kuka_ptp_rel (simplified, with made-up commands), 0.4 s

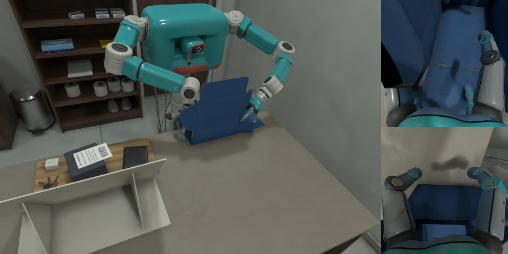R joints 84 44 -86 87 92 -75 -78, 504 -171 856, 0 0 -100, -74 67 0, 97, tips 0 -55 123, 55 0 124, 0 55 123, -54 0 123. L joints 60 48 -65 89 -69 41 -95, 516 77 873, 11 -78 -61, -64 -53 56, 126, tips 0 73 123, 60 0 124, 0 -76 122, -68 0 123. Torso joints 413. Base. Camera 1187 -490 1531, -68 33 -65, 39 92 6

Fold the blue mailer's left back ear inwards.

R: PTP_REL {A1 -0.92, A2 -0.34, A3 -0.33, A4 -0.24, A5 -0.78, A6 0.82, A7 0.98}
R: GRIP(96.1)
L: GRIP(126.0)
